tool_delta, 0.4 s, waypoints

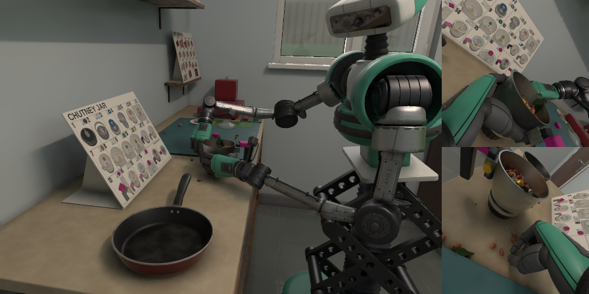R -52 426 1136, 0 100 0, -20 0 -98, 0, tips 15 38 124, 16 56 126, 6 44 74, -10 40 66, -21 39 59. L 6 368 1020, -7 8 99, 100 0 6, 96, tips 12 8 124, 21 -112 120, 3 -107 125, -13 -103 122, -28 -101 104. Base. Camera 1244, 1 32 95, 100 -3 0

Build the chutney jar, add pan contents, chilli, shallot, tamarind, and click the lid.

R501500500500499501500t500499500i500500500m500500500r500500500l500500500 L501500500501500500491t503466503i500518505m501516500r501505501l500500500 B500500500
